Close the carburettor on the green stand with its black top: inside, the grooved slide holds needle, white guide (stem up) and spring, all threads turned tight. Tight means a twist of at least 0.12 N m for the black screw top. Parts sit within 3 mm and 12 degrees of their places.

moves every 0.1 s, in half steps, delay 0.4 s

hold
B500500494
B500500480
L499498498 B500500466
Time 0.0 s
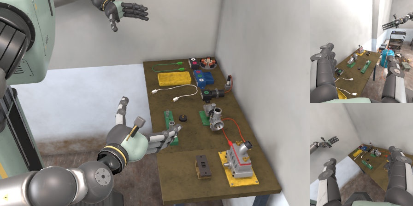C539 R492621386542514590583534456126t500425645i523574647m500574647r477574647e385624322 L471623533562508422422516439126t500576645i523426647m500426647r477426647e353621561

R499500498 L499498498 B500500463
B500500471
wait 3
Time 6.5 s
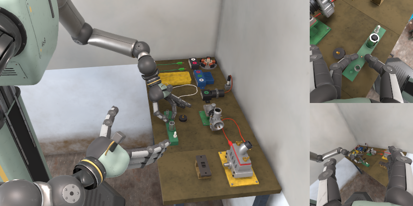C539 R485621375552514585578534447126t500425645i523574647m500574647r477574647e373624323 L509706479538578450420500439014t500517644i523399631m500485646r477399631e415644550

Lt500495500m500506500
Lt500494500m500506500
Lt500494500m500506500
Lt500494499m500503499
Lt500497498i500498498m500505497r500498498
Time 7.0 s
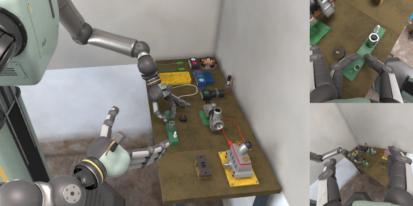C539 R485621375552514585578534447126t500425645i523574647m500574647r477574647e373624323 L509706479538578450420499439008t500515645i523400632m500489647r477400632e415644550

Li500500499r500500499
Li500501500m500505498r500501500
hold
L499500503
L499494503
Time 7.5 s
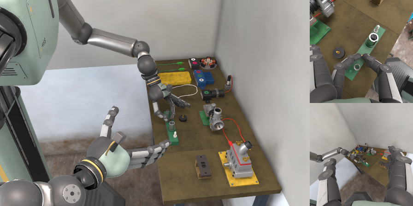C539 R485621375552514585578534447126t500425645i523574647m500574647r477574647e373624323 L509706479538578450420499440002t500511646i523400632m500492647r477400632e415644550

L499488503
L498482501
L498482501
Li500496497r500496497
L498496501
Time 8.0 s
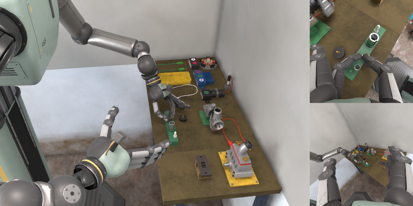C539 R485621375552514585578534447126t500425645i523574647m500574647r477574647e373624323 L509706479538578450420499439001t500512645i523405636m500492647r477405636e415644550

hold
hold
Lt500499500m500500499
Lt500502500i500498498m500496500r500498498
Lt500506501i500496497m500492501r500496497
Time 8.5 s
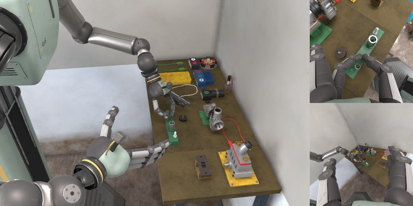C539 R485621375552514585578534447126t500425645i523574647m500574647r477574647e373624323 L509703480538578450421500439000t500510644i523403635m500495646r477403634e415644551

L498498501t500507501m500491501
Li500496496r500496496
Lt500503500
hold
hold
L498502501
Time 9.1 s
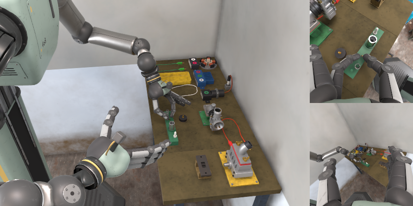C539 R485621375552514585578534447126t500425645i523574647m500574647r477574647e373624323 L509703480538578450420500439011t500515645i523399631m500487647r477399631e415644551

L500508500
L499514498
L498516501
L498512501
hold
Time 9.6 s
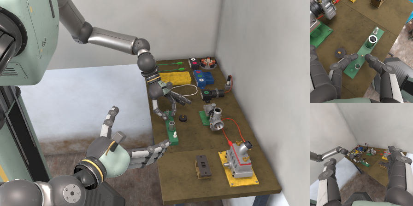C539 R485621375552514585578534447126t500425645i523574647m500574647r477574647e373624323 L509703480538578450420500439015t500517645i523397629m500485647r477397629e415644551

hold
L500500500
Lm500502500
L499500498m500505500
hold
L500500500m500505500
Lm500505500
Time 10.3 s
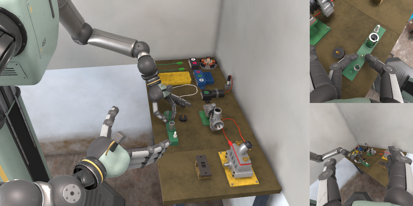C539 R485621375552514585578534447126t500425645i523574647m500574647r477574647e373624323 L509706479538578450420500439015t500518645i523397629m500485647r477397629e415645550

Lm500505500
Lm500505500
Lt500497499i500501501m500503498r500501501
Li500503503r500503503
Li500504504r500504504
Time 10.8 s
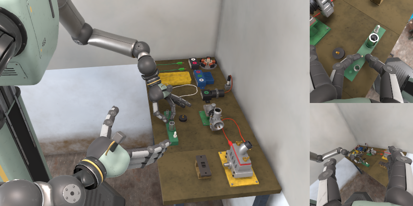C539 R485621375552514585578534447126t500425645i523574647m500574647r477574647e373624323 L509706479538578450420500439009t500518645i523397629m500491647r477397629e415645550

Li500505504m500502499r500505504
hold
hold
L500498500i500502501r500502501
Li500502501r500502501
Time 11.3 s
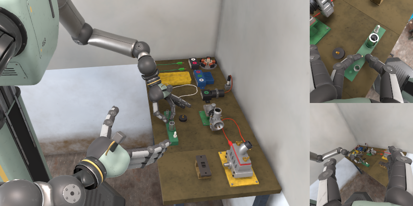C539 R485621375552514585578534447126t500425645i523574647m500574647r477574647e373624323 L509706479538578450420500439008t500518645i523400631m500492646r477400631e415645550

Li500501501r500501501
hold
hold
L500496500
L500494500
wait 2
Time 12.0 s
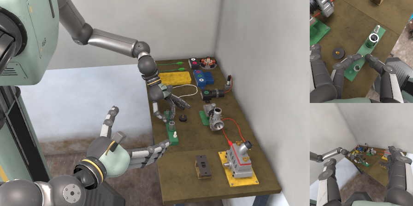C539 R485621375552514585578534447126t500425645i523574647m500574647r477574647e373624323 L509706479538578450420500439008t500518645i523405635m500492646r477405635e415645550

L498498501499500498500
hold
L498502501
L498504501
L496504499
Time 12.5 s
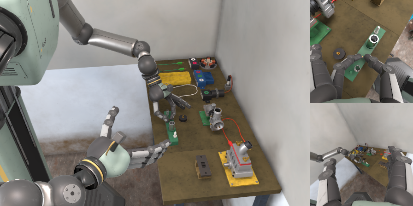C539 R485621375552514585578534447126t500425645i523574647m500574647r477574647e373624323 L509706479538578450420500439005t500516644i523405635m500493646r477405635e415645550

hold
hold
L498500501
hold
L498498501
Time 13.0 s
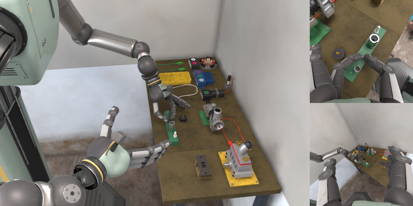C539 R485621375552514585578534447126t500425645i523574647m500574647r477574647e373624323 L509706479538578450421500439005t500515644i523405635m500493646r477405635e415645550

L498496501
L498494501
L498492501
L499490503
L499488503
L499486503
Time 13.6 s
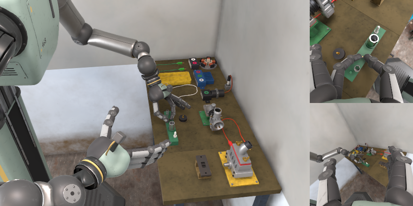C539 R485621375552514585578534447126t500425645i523574647m500574647r477574647e373624323 L509706479538578450420500439005t500515644i523405635m500493646r477405635e415645550

L499486503m500501500
Lt500500501i500493494m500499501r500493494
Lt500497501m500502501
L500498500i500494495r500494495
Lt500495500
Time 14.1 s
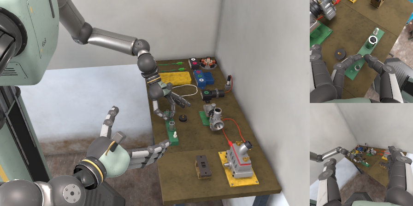C539 R485621375552514585578534447126t500425645i523574647m500574647r477574647e373624323 L509703479538578450421500439003t500515644i523405635m500494645r477405635e415644551

Lt500495500
Lt500495500
Lt500495500
Lt500497499i500501501m500504499r500501501
Li500503503m500505498r500503503
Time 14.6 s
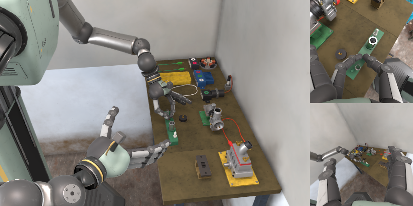C539 R485621375552514585578534447126t500425645i523574647m500574647r477574647e373624323 L509703479538578450421500439000t500511645i523397629m500495647r477397629e415644551

Lt500500499i500502502m500502499r500502502
Lt500502499i500501500m500497499r500501500
Lt500503500i500498498m500494500r500498498
Lt500503500m500494500
hold
hold
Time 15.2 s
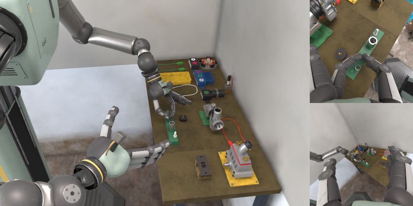C539 R485621375552514585578534447126t500425645i523574647m500574647r477574647e373624323 L509703479538578450420500439000t500510645i523399631m500495647r477399631e415644551

hold
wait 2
L498504501
L500510500
L499514498
L500512500
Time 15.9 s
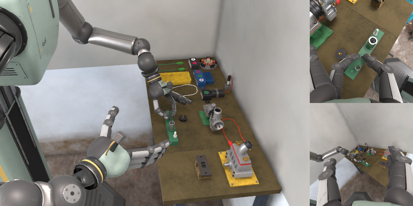C539 R485621375552514585578534447126t500425645i523574647m500574647r477574647e373624323 L509703479538578450420500439007t500513645i523397629m500488647r477397629e415644551

L498508501
L498506501
hold
hold
L497500503
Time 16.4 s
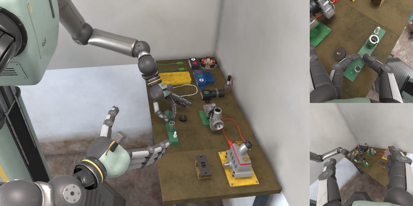C539 R485621375552514585578534447126t500425645i523574647m500574647r477574647e373624323 L509706479538578450420500439007t500513645i523397629m500488647r477397629e415645550

hold
hold
L499502503
hold
hold
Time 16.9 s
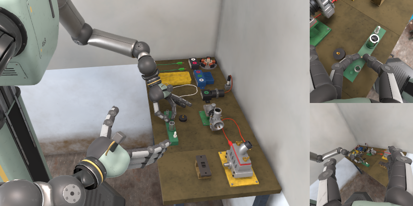C539 R485621375552514585578534447126t500425645i523574647m500574647r477574647e373624323 L509706479538578450420500439007t500513645i523397629m500488647r477397629e415645549

Lt500496500m500504500
Lt500495500m500505500
Lt500495500m500505500
Lt500498499i500501501m500503499r500501501
Lt500498499i500503503m500504498r500503503
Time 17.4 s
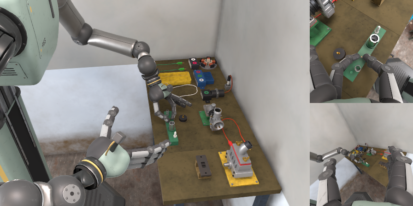C539 R485621375552514585578534447126t500425645i523574647m500574647r477574647e373624323 L509706479538577450420500439006t500513645i523397629m500489647r477397629e415645550

Li500505504r500505504
hold
Li500503502r500503502
Li500503502r500503502
hold
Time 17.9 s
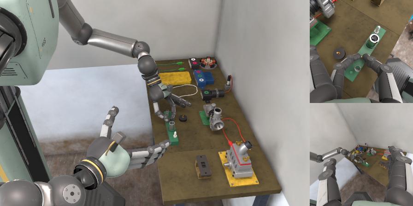C539 R485621375552514585578534447126t500425645i523574647m500574647r477574647e373624323 L509706479538577450420500439003t500512645i523398630m500491647r477398630e415645550

hold
L498500501
L498496501
L498490501
L498486501
L498484501
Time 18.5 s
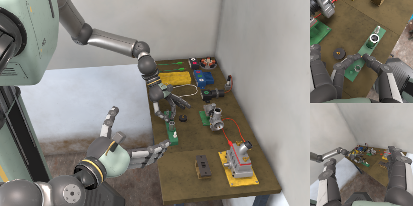C539 R485621375552514585578534447126t500425645i523574647m500574647r477574647e373624323 L509706479538578450420500439003t500512645i523404634m500491647r477404634e415645550

L498484501t500497499i500501501m500503499r500501501
hold
hold
hold
Lt500499500m500501500
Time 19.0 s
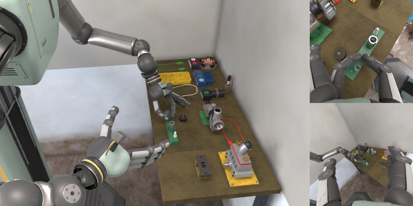C539 R485621375552514585578534447126t500425645i523574647m500574647r477574647e373624323 L509703479538578450421500439000t500511645i523404634m500493646r477404634e415644550

Lt500501500m500501500
Lm500499500
Lt500501500
Lt500501500m500498500
Lt500502500
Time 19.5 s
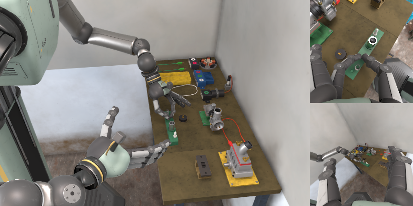C539 R485621375552514585578534447126t500425645i523574647m500574647r477574647e373624323 L509703479538578450421500439000t500510645i523405635m500493647r477405635e415644550

Lt500505500i500497498m500494500r500497498
Li500495496r500495496
Li500494495r500494495
hold
Lm500499500
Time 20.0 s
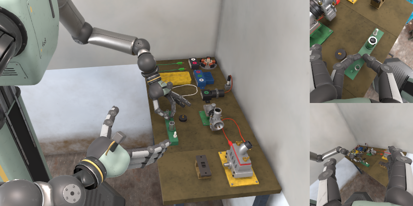C539 R485621375552514585578534447126t500425645i523574647m500574647r477574647e373624323 L509703479538578450420500439003t500512645i523405635m500491646r477405635e415644550

Li500498498r500498498
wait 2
L500498500503502501500
L500498500508506504500
L500496500513510506500
L499496498516516509500
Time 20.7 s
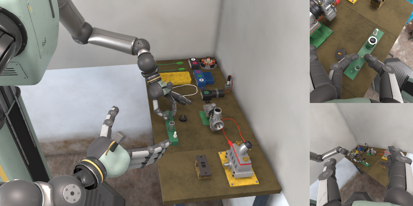C539 R485621375552514585578534447126t500425645i523574647m500574647r477574647e373624323 L509703479538578450420500439012t500516645i523398629m500486646r477398629e415644550

L501496497521520512500
L502498499524522513500
L501496497524522513500
L501496496524522513500e580476480
L499496496523520511500e578466487
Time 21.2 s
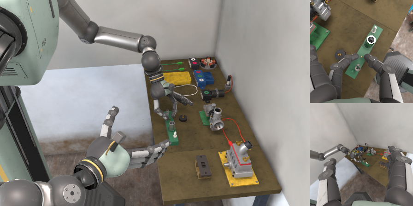C539 R485621375552514585578534447126t500425645i523574647m500574647r477574647e373624323 L509702479527586456414502449012t500516645i523398629m500486646r477398629e426642549

L499496498520518510500e572464487
L500496500515514507500
L500498500508508505500e533482492
hold
hold
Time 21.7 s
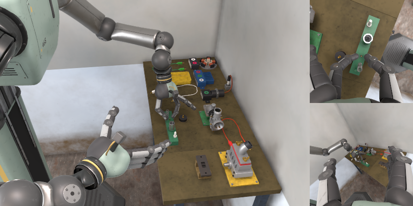C539 R485621375552514585578534447126t500425645i523574647m500574647r477574647e373624323 L510702478512595470406501465012t500516645i523398629m500486646r477398629e442637545

hold
L499504503t500499500m500501500e505494502
L499510503t500497499i500502502m500503499r500502502e506492506
L501510504t500498500i500500501m500501500r500500501e506492506
L499512503t500498499m500502499e504492505
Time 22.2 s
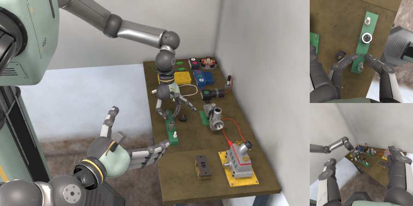C539 R485621375552514585578534447126t500425645i523574647m500574647r477574647e372624323 L510702478508597475405500470012t500516645i523398629m500486646r477398629e450633544

L498510501t500498499i500503502m500502499r500503502e504492505
L498510501500502500500t500499500i500500499m500501500r500500499e506492504
L498508501t500499500i500501501m500501500r500501501e506492504
L498506501i500502502m500501500r500502502e504492505
Lt500499500i500502502r500502502
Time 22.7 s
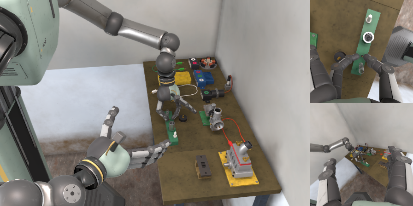C539 R485621375552514585578534447126t500425645i523574647m500574647r477574647e372624323 L510705479507597475405500470008t500514645i523398629m500488646r477398629e451632545

Li500505504r500505504
L499506503
hold
hold
L499504503i500501501r500501501
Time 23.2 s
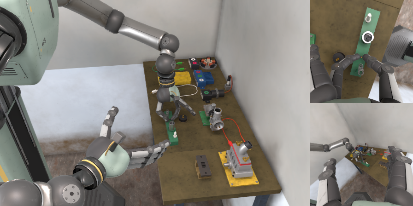C539 R485621375552514585578534447126t500425645i523574647m500574647r477574647e373624323 L510705479507597475404500471005t500512644i523401632m500489646r477401632e452629546

L499500503
hold
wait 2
L498498501
Lm500501500e506492504
hold
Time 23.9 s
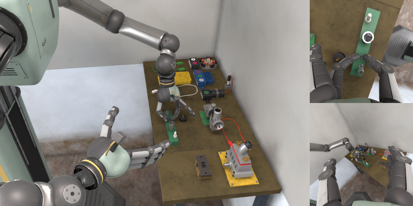C539 R485621375552514585578534447126t500425645i523574647m500574647r477574647e373624323 L510705479507597475404499471005t500512644i523405635m500489646r477405635e452629546

hold
Lt500499500
L498498501
hold
Lm500501500
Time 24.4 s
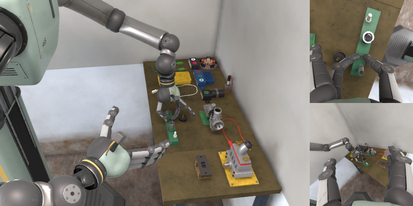C539 R485621375552514585578534447126t500425645i523574647m500574647r477574647e372624323 L510705479507597475404500470005t500512644i523405635m500490646r477405635e453628547

hold
L498498501
L498496501t500499500
L499494503
L499494503
